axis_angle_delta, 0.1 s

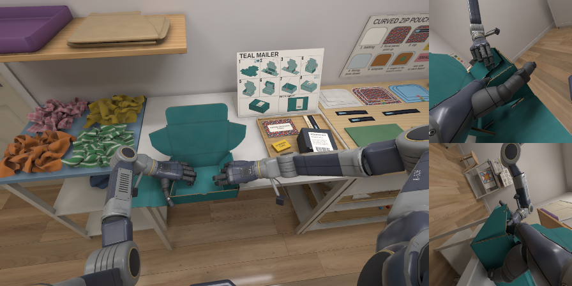R 480 -97 851, 44 36 -83, -19 93 30, 64, tips 14 5 124, 24 84 125, 6 84 125, -10 41 65, -22 40 59. L 500 74 809, 4 -24 -97, 5 97 -23, 24, tips 116 -45 52, 23 -82 104, 5 -86 107, -13 -78 106, -32 -69 91. Base. Head -7 49. Camera 106 -8 1488, 66 -8 -75, -12 -99 0

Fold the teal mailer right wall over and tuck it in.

right position: 0.1 -0.1 -0.9; rotation: 0.89 0.44 -0.11 1.7; gripper: 5.0; thumb: 0.4 2.0 -0.1; index: 0.0 0.0 0.0; middle: 0.0 0.0 0.0; ring: 0.1 -0.6 0.5; little: 0.1 0.0 -0.1
left position: -0.1 -0.2 -0.9; rotation: 0.62 0.63 0.47 1.5; gripper: 0.6; thumb: -0.9 -1.7 0.7; index: 0.0 0.1 0.0; middle: 0.0 0.2 0.2; ring: 0.0 0.0 0.0; little: 0.0 -0.1 0.0
base: 0.0 0.0 0.0
head: 0.1 -0.1
